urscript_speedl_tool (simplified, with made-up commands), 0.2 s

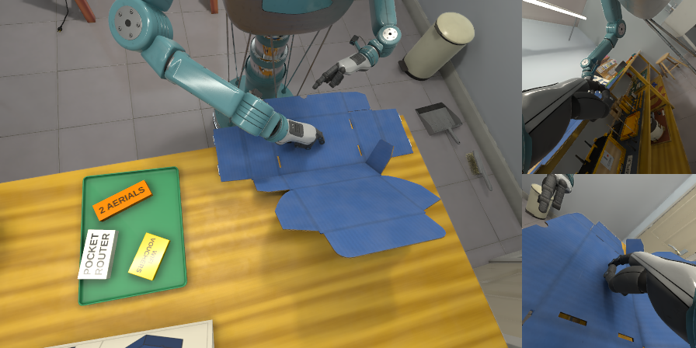R 182 632 298, 20 98 0, 98 -20 -2, 0, tips 33 78 95, 29 110 121, 6 41 64. L 290 662 513, -43 80 -41, 65 60 47, 0, tips 33 -78 95, 29 -110 121, 6 -40 64. Base. Camera 1449, 12 94 32, 99 -12 0

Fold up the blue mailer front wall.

right: speedl(in_tool([0.000, 0.000, 0.000, 0.00, 0.00, 0.00]), a=5)
right: rq_move(255)
right: set_thumb([0.000, 0.000, 0.000])
right: set_index([0.000, 0.000, 0.000])
right: set_middle([0.000, 0.000, 0.000])
left: speedl(in_tool([0.002, 0.027, 0.123, 0.14, -0.21, 0.32]), a=5)
left: rq_move(255)
left: set_thumb([0.000, 0.000, 0.000])
left: set_index([0.000, 0.000, 0.000])
left: set_middle([0.000, 0.000, 0.000])
set_base([0.000, 0.000, 0.00])
